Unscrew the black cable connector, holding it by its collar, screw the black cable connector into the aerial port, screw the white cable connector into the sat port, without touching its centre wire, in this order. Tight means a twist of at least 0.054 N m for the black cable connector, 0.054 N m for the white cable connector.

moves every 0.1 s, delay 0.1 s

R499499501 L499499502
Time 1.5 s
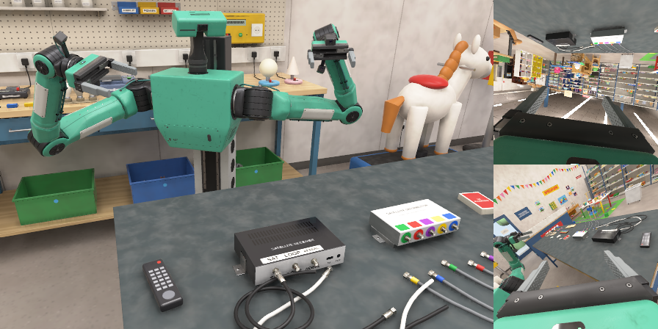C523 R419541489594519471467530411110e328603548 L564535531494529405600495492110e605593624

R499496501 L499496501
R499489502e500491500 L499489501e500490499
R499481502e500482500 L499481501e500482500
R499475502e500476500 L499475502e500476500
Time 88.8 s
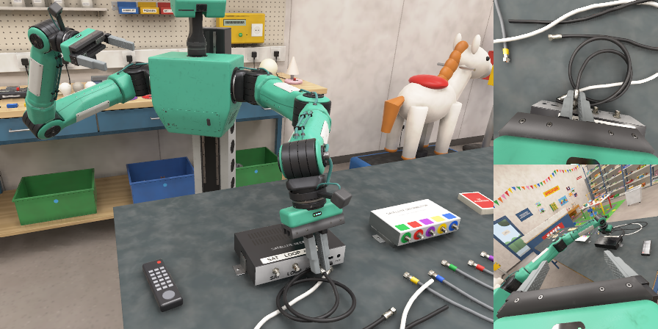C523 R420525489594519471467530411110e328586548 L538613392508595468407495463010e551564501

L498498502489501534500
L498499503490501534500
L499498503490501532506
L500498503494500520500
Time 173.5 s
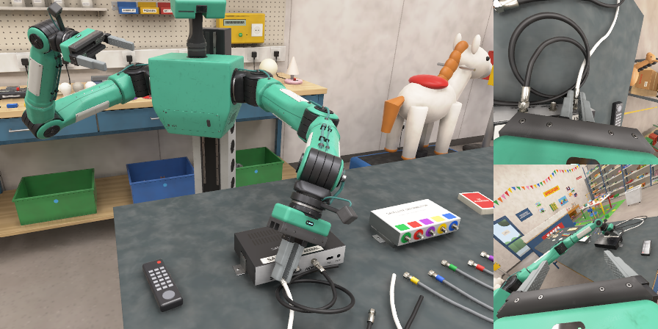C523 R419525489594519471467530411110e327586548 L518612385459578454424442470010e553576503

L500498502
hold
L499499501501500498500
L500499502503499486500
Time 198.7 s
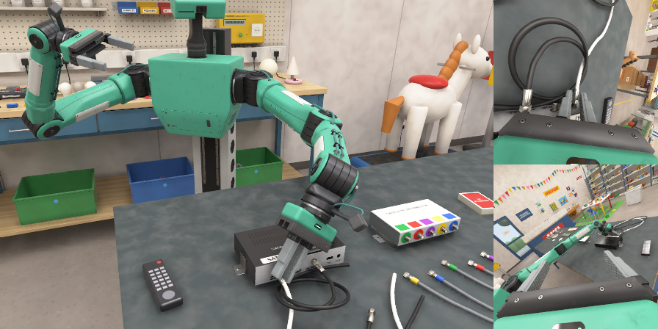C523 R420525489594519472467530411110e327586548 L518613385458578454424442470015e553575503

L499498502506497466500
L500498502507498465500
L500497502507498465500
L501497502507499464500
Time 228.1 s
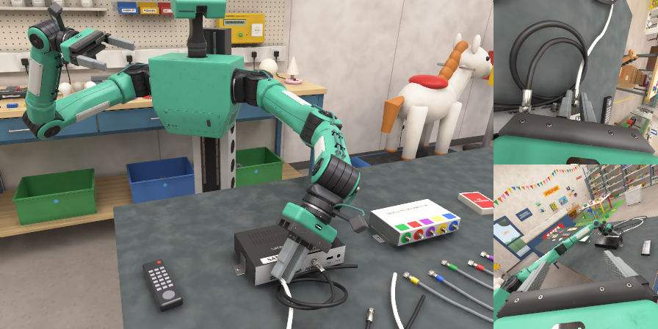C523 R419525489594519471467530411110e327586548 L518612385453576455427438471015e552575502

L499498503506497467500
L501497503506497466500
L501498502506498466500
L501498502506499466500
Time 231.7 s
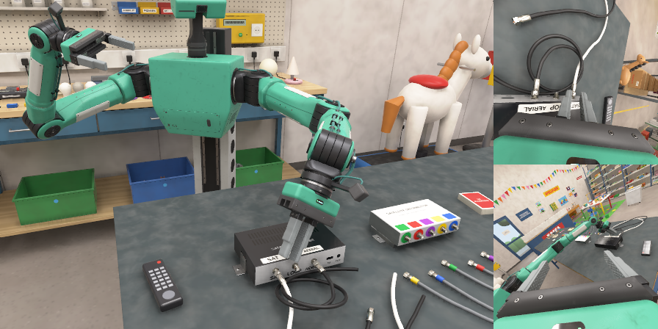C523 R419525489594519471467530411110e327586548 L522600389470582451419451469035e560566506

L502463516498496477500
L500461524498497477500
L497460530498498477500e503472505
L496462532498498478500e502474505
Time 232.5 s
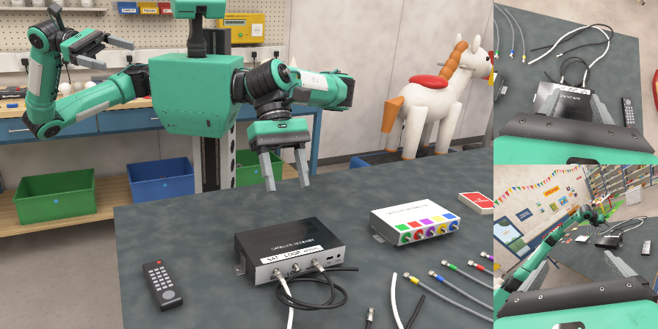C523 R419525489594519471467530411110e328586548 L521574405520582446407499463060e562549509

hold
hold
hold
hold
hold
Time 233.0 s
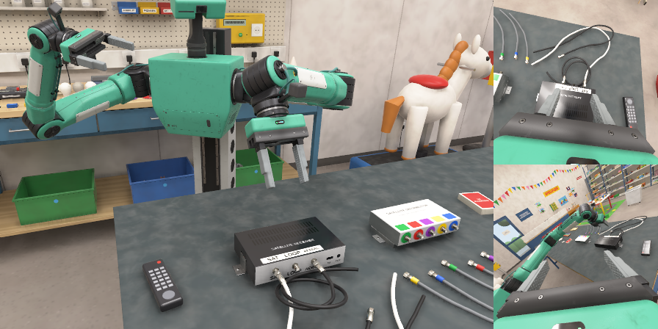C523 R419525489594519471467530411110e328586548 L521574405521582447407500463060e562549509

L499500501
hold
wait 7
L506503495499504498462
L513508487498508497500
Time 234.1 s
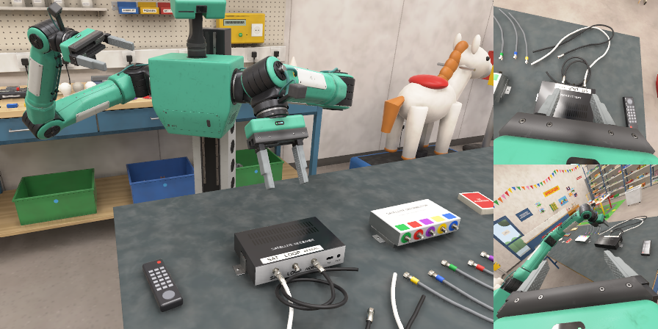C523 R419525489594519471467530411110e328586548 L521574405521582446407500464060e563550509

L524515477496514496500
L531520469494519495500
L535524465493522494500
L535524464493523493500e505515502
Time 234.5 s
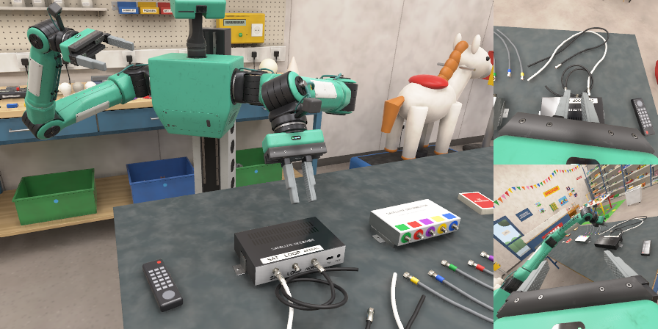C523 R419525489594519471467530411110e328586548 L532582394513577438401505485022e567556510

L534523464493523493500
L534523465493523493500
L531526467493522494500
L527527469493520494500
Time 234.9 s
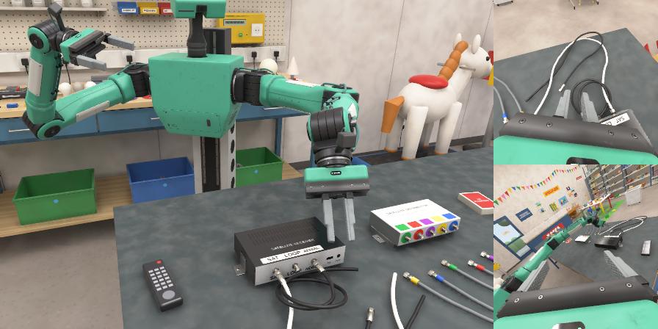C523 R419525489594519471467530411110e327586548 L547592379499571430403515517022e565563509

L518530474494517495500
L510532481495513496500
L503530489497508497500
L501525494498504498500
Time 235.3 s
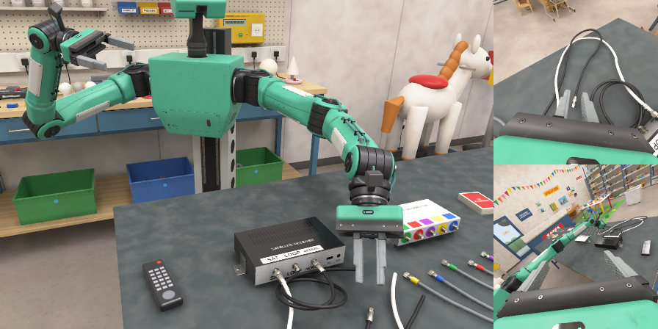C523 R419525489594519471467530411110e327586548 L554604370488567427409522536022e556569504

L500517498
L499511501
L499504503
L499500503
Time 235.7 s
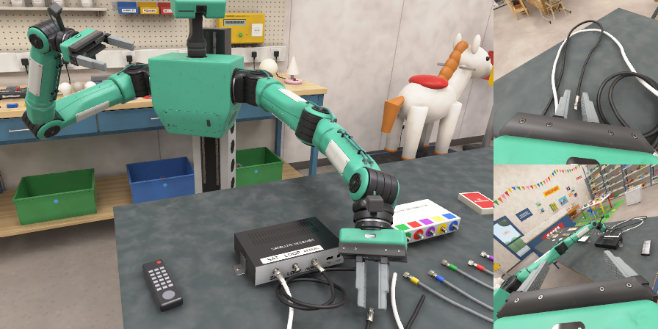C523 R419525489594519471467530411110e327586548 L555613368486566426411524539022e549573501

hold
hold
hold
hold
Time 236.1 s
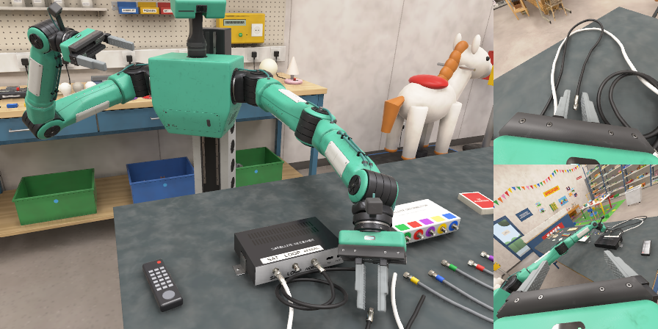C523 R419525489594519471467530411110e327586548 L555613368486566426411524538022e549573501

L499497504
hold
hold
hold
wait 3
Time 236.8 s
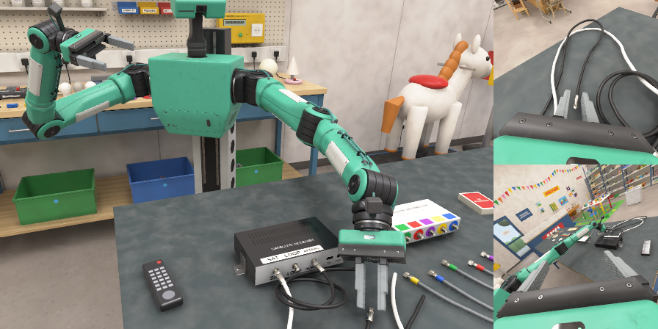C523 R419525489594519471467530411110e327586548 L555613368486566426411524538022e550574501

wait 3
L499501503500500500496
L499504503
L498506503
L498507503
L499505503
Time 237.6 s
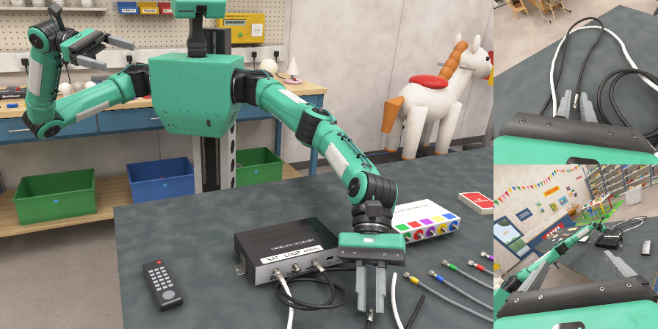C523 R419525489594519471467530411110e327586548 L555615368486566426411524538018e549575501

L499503503
hold
hold
hold
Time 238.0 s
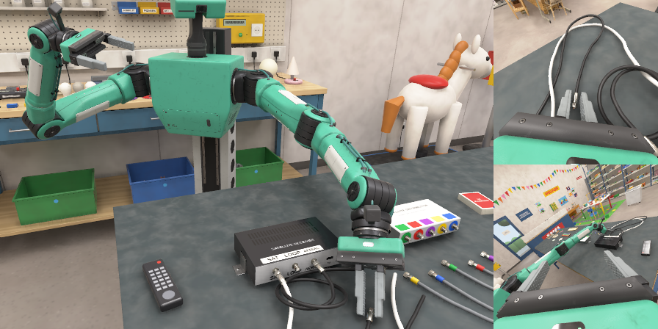C523 R419525489594519471467530411110e327586548 L555617368486566426411524538018e549575501

L499500504500500500497
hold
L499501503500500500490
L499500503
hold
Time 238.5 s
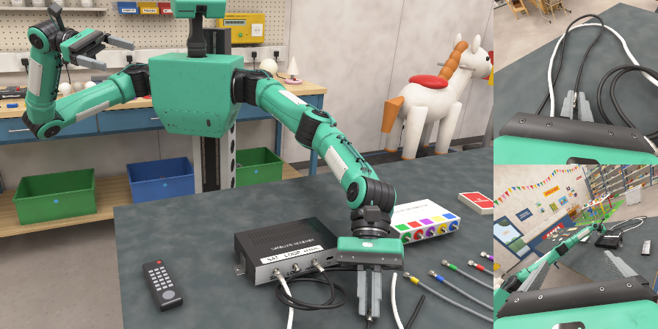C523 R419525489594519471467530411110e327586548 L555617368486566426411524538009e549576501

hold
L499499503500501499500
L500499504500503497500
L501499505499506495500
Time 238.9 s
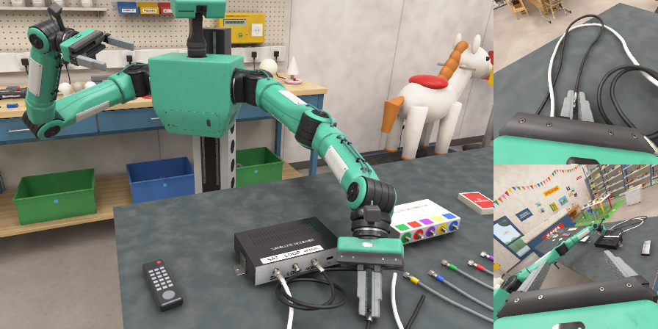C523 R419525489594519471467530411110e327586548 L555617368486566426411525539009e549576501

L502498507499510493500
L503497508498512492500
L503497508497513491500
L503497507496513491500
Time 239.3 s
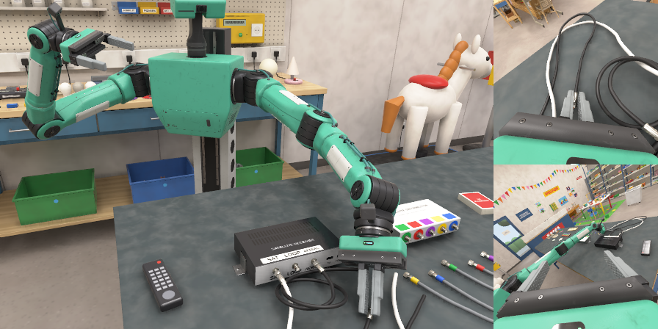C523 R419525489594519471467530411110e327586548 L555617369482566427421534551009e552576502

L503497506495512491500
L502497506495512492500
L502497507495512492500
L502498506496511493500
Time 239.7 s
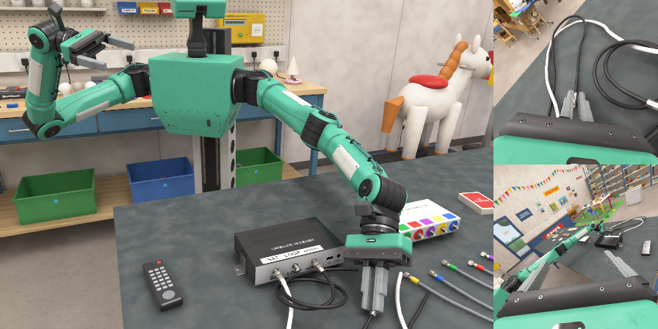C523 R419525489594519471467530411110e327586548 L557616371477564427436547561009e555578504

L501498505497508495500
L499498504498505497500
hold
hold
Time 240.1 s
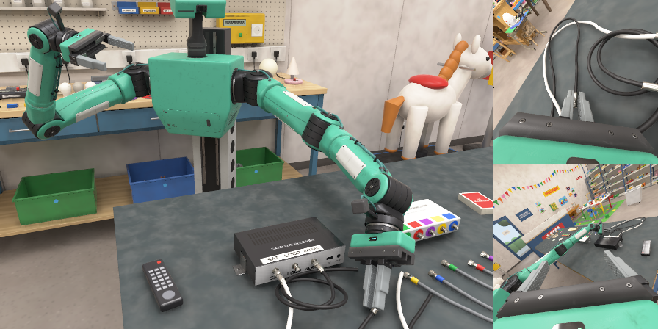C523 R419525489594519471467530411110e327586548 L557616372474563427445553565009e555578504

hold
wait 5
L499498503500500500508
hold
hold
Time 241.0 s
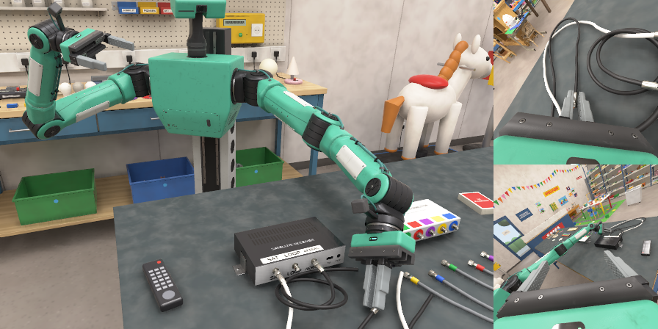C523 R419525489594519471467530411110e327586548 L558616372473563427445553565017e556578504

hold
hold
L499497503
L499493503
L499486503501499500500
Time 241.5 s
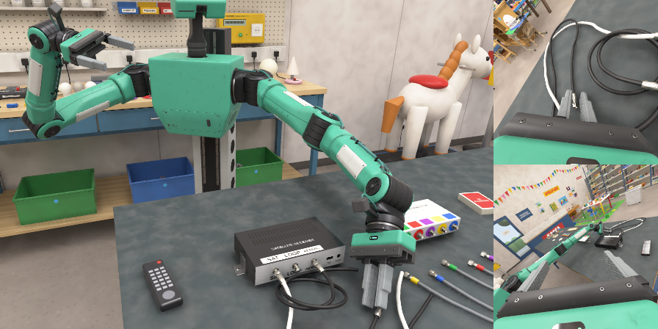C523 R419525489594519471467530411110e327586548 L558615372473563427446553565017e556578504

L498479504501497501500e505489501
L498472508502491504500e518487507
L498469512504485507540e524484512
L496467515506481509540
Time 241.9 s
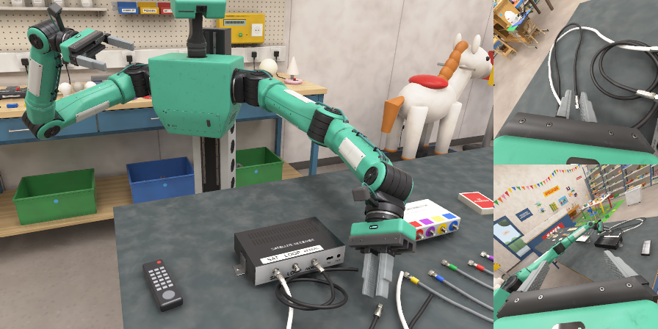C523 R419525489594519471467530411110e327586548 L557607374478564426438549561021e564572508

L494467517507478510528
L492471519507477511500
L489475521507476511500
L487479522507476511500
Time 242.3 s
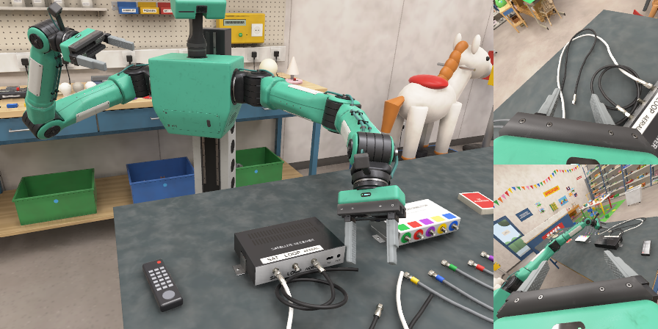C523 R419525489594519471467530411110e327586548 L555595380491568427415533542060e571565513

L485479523507476511500
L485480524508476512500
L485480524508476512500
L485481523507476511500
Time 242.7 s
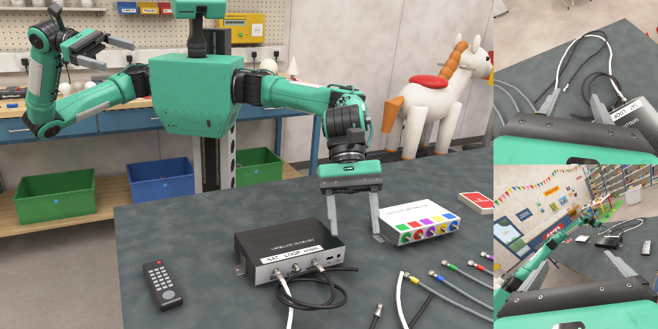C523 R419525489594519472467530411110e328586548 L549587389504575434402515512060e572559514

L485482522507477510500e492487496
L487485518506482509500
L491489513504488506500
L495495508502494503500
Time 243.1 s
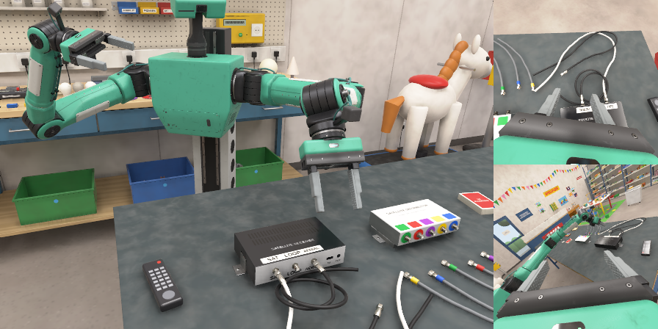C523 R419525489594519471467530411110e327586548 L543580397511581442401501483060e571555513

L497497503501498501500
hold
hold
hold
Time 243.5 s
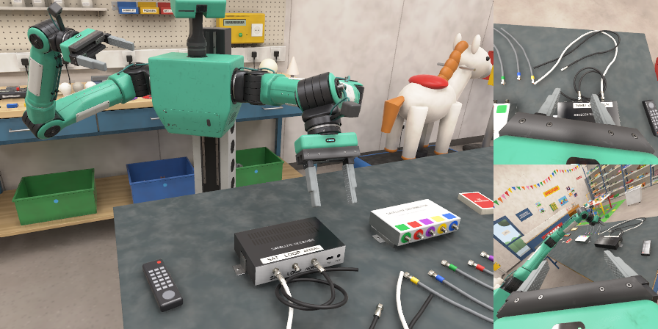C523 R419525489594519471467530411110e327586548 L542580398512582444402500480060e570555513

hold
L500499501
hold
hold
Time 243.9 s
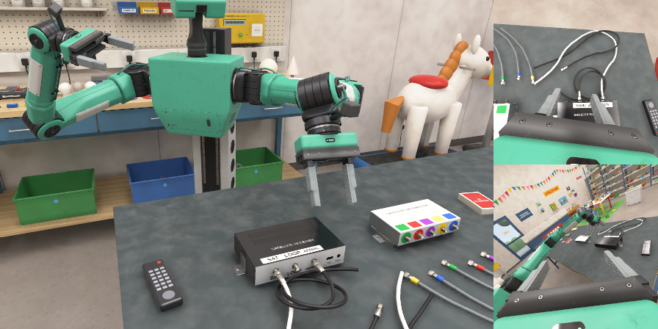C523 R419525489594519471467530411110e327586548 L542580398512582444402500480060e570555513

L499499501
hold
hold
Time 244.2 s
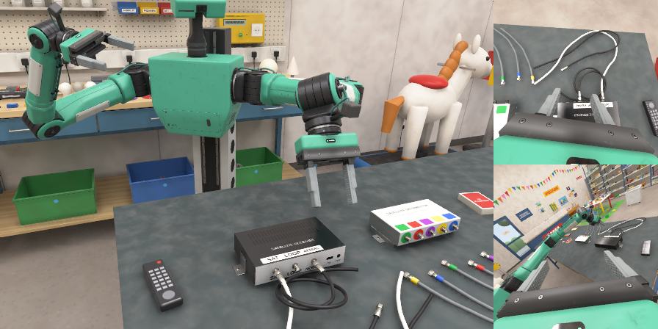C523 R419525489594519471467530411110e327586548 L542580398512582444402500480060e570555513

hold
hold
hold
hold
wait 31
done
